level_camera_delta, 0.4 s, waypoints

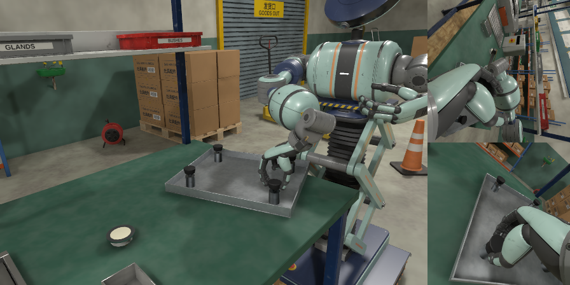R 159 394 747, 0 100 0, -75 0 66, 33, tips 17 22 124, 24 70 125, 6 70 125, -10 43 56. L 394 148 744, -68 -26 69, 70 -51 49, 43, tips 15 -18 124, 24 -76 126, 6 -76 126, -10 -40 66. Camera 459, -1 33 94, 100 4 0

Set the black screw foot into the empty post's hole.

R498500500500425500513t499494500i500506500m500507500r500499505 L500500500t500500500i500500500m500499500r500500500
